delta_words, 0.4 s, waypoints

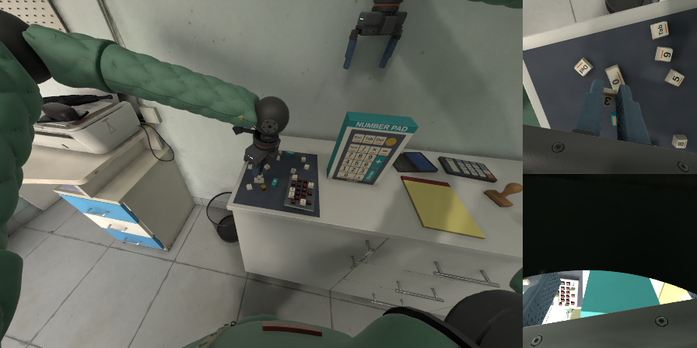R 328 140 638, 0 100 0, 99 0 11, 110. L -13 398 420, -17 98 13, 61 0 79, 15. Camera 465, 0 70 71, 100 0 0

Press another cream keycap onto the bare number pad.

R left 1 tipaway 0 L right 57 near 39 ccw 47 close 5
